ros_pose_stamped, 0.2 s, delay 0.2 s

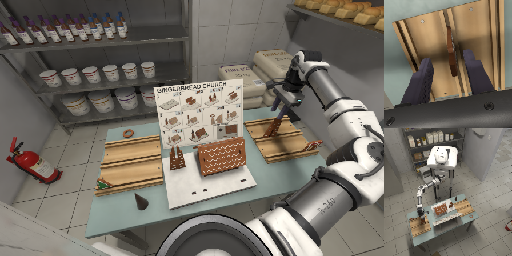R 851 -158 190, -2 3 -100, 86 51 0, 40. Base. Head 19 47. Camera 245 26 641, 64 22 -73, 32 -95 0
pose: {position: {x: 0.8506, y: -0.1578, z: 0.1897}, orientation: {x: -0.496, y: -0.868, z: -0.009, w: 0.014}}
gripper: {position: 0.0399}
base: {forward: 0.0000, left: 0.0000, turn_left: 0.000}
head: {pan: 0.331, tilt: 0.821}

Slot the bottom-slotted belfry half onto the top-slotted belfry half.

pose: {position: {x: 0.8568, y: -0.1657, z: 0.1743}, orientation: {x: -0.498, y: -0.867, z: 0.000, w: -0.002}}
base: {forward: -0.0001, left: 0.0000, turn_left: 0.000}
